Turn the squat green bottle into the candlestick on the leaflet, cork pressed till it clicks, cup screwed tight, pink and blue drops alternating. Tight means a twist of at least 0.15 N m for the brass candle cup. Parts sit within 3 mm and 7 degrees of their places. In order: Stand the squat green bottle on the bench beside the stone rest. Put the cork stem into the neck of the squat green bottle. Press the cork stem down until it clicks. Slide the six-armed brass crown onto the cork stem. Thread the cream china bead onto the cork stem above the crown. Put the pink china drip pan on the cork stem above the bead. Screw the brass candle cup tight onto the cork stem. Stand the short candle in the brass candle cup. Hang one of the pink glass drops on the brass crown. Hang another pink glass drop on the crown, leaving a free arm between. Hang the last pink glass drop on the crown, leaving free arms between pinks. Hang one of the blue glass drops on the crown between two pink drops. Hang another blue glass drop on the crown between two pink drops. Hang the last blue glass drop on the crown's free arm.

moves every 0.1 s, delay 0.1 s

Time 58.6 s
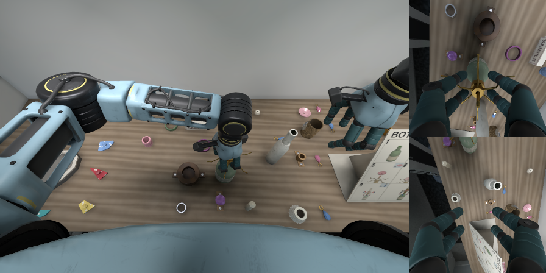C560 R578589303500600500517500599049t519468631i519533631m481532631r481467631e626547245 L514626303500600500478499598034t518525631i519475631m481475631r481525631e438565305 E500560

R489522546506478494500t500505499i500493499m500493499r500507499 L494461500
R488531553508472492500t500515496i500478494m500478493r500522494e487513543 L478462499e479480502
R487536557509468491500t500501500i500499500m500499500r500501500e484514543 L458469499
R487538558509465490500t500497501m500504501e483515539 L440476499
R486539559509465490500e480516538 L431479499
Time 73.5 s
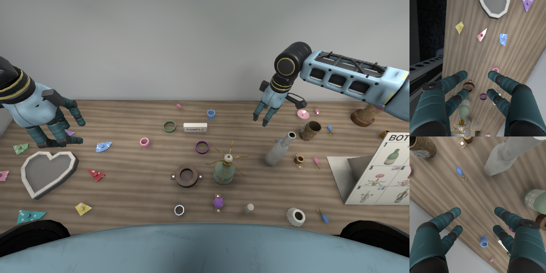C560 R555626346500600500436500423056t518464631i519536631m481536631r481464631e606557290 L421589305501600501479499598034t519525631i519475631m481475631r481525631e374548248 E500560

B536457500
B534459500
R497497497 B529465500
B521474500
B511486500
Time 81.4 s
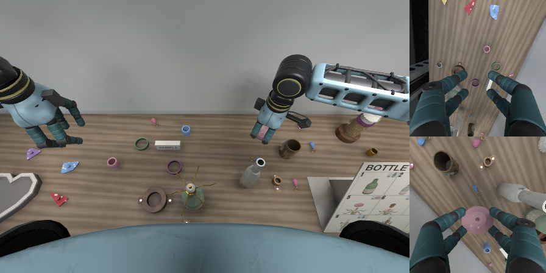C560 R543618320502600500445501416038t519473630i519527630m481526630r481473630e609554284 L420589304501600501479500598034t518525631i519475631m481475631r481525631e372547246 E500560

R442480456499494500500
R442481455498495500500
R441484455498495500500e449497532
R441488454499496500500e442497530
R441492454499496500500e435499526
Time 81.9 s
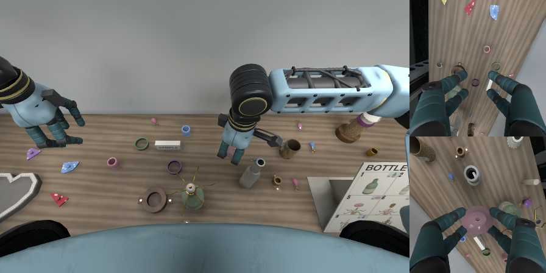C560 R517610301503600499452501412038t519473630i519527630m481526630r481473630e592554297 L420589304500600501479500598034t519525631i519475631m481475631r481525631e372547246 E500560

R442496454499497501500e433501520
R447500458499497501500
R455505464
R471511476499498501500
R485515487
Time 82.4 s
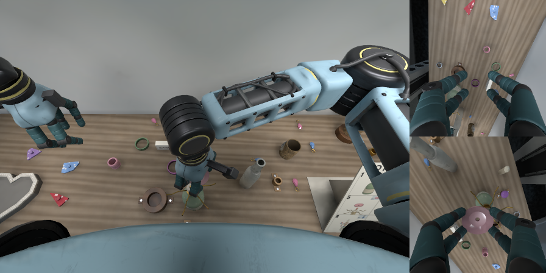C560 R493609283504600499457501410038t519473630i519527630m481526630r481473630e564554306 L420589304501600501479500598034t519525631i519475631m481475631r481525631e372547246 E500560

R496512494
hold
hold
R500500499
hold
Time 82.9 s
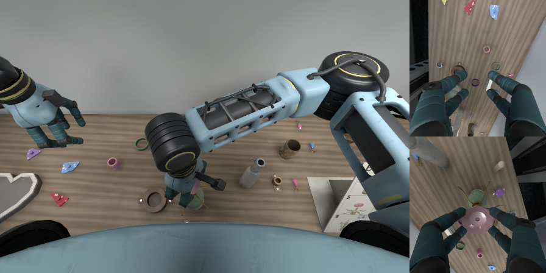C560 R489613280504600498458500409038t519473630i519527630m481526630r481473630e559556306 L420589304501600501479500598034t519525631i519475631m481475631r481525631e372547246 E500560

hold
hold
hold
hold
R502504499500500499500
R502508500500500498500
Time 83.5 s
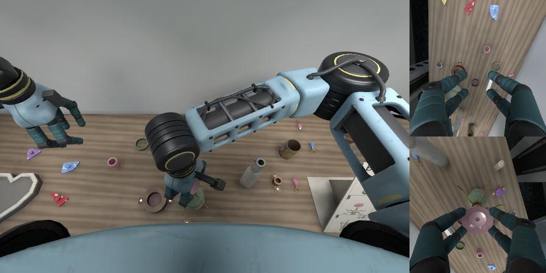C560 R489613280503600498458500409038t519473630i519527630m481526630r481473630e559556306 L420589304501600501479500598034t518525631i519475631m481475631r481525631e372547246 E500560

R502510500
R502509500
R501508499
R501507499
hold
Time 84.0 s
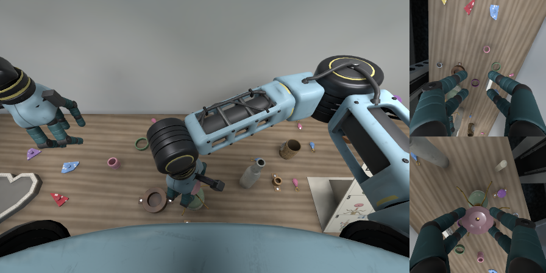C560 R489617280505600498458500409038t519473630i519527630m481526630r481473630e559558306 L420589304501600501479500598034t519525631i519475631m481475631r481525631e372547246 E500560

hold
hold
R501503499
R501505499
R501505499
Rt500507499i501488498m501489498r501512498
